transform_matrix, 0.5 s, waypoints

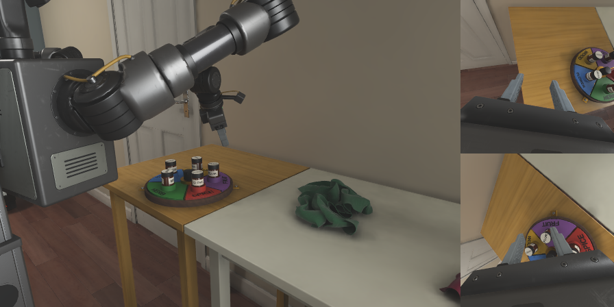R 513 -213 1005, 50 5 -87, -68 -60 -42, 52. L 529 253 1026, 53 -37 -77, -57 -82 0, 55. Camera -319 -765 1237, 81 51 -28, 53 -85 -2
right matrix: 0.540 -0.679 0.497 0.513 -0.798 -0.600 0.047 -0.213 0.266 -0.422 -0.866 1.005; gripper: 0.052
left matrix: 0.631 -0.569 0.528 0.529 -0.437 -0.822 -0.365 0.253 0.642 0.000 -0.767 1.026; gripper: 0.055

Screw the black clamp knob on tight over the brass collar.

done
